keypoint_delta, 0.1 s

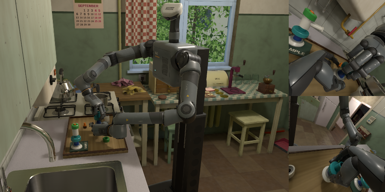R -257 611 1378, 4 100 -3, 76 -5 -65, 40, tips 16 18 123, 26 74 125, 6 75 125, -14 43 56. L -254 651 1354, -17 21 96, 97 -15 21, 35, tips 17 -11 124, 27 -81 125, 6 -44 75, -13 -40 67. Camera 726, 1 33 94, 100 -2 0

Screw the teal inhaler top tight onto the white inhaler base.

R500499500511500490488502510t505541486i498479494m500479493r500500500 L498500511492502498509499502t500493500i500505500m500500499r500500499
